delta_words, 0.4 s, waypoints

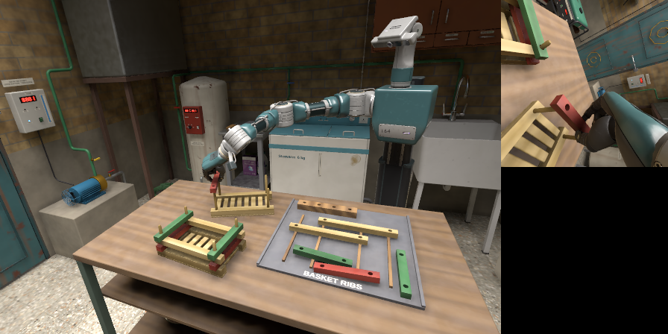R -165 436 966, -1 90 44, -100 -1 1, 8, tips 15 30 124, 15 62 125, 7 43 66, -9 40 59, -20 39 54. Base. Camera 1427, -2 38 93, 100 6 0

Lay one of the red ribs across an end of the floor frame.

R down 8 near 1 tipaway 0 close 8t501509498i501491497m500500500r500500500l500501501 B500500500
